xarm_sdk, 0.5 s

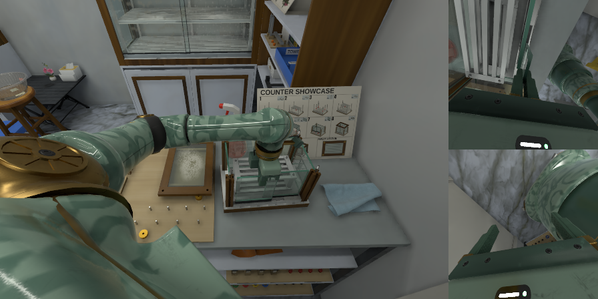R -9 -254 641, 1 0 -100, -32 95 -1, 110. L 429 228 1021, 1 -1 -100, -66 -75 0, 5. Base. Camera 87 57 1517, 51 49 -71, 69 -72 0
right.set_servo_cartesian([-8.8, -253.8, 641.0, -179.6, 0.5, -161.2])
right.set_gripper_position(850)
left.set_servo_cartesian([429.1, 227.7, 1021.5, -180.0, -0.7, -41.6])
left.set_gripper_position(36)
base.move(0.0, 0.0, 0.0)

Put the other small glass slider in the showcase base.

left.set_servo_cartesian([428.2, 227.8, 1014.9, -179.9, -0.2, -41.5])
left.set_gripper_position(0)
base.move(0.1, 0.0, 0.0)
